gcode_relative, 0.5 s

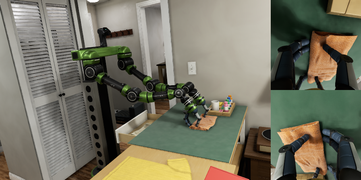R 808 -78 840, 7 -1 -100, -99 15 -7, 36, tips 0 -27 145, 12 26 146, -12 26 146. L 813 94 842, 7 0 -100, 100 2 7, 36, tips 0 27 145, 12 -26 146, -12 -26 146. Base. Camera 1270 -1411 1437, -55 81 -22, 83 54 -12

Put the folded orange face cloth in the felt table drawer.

T1 G91 G1 X-0.3 Y0.2 Z-1.4 A-0.1 B-0.3 C-0.1 S35.8
T2 G91 G1 X0.0 Y0.1 Z-2.2 A0.0 B0.0 C0.0 S36.6
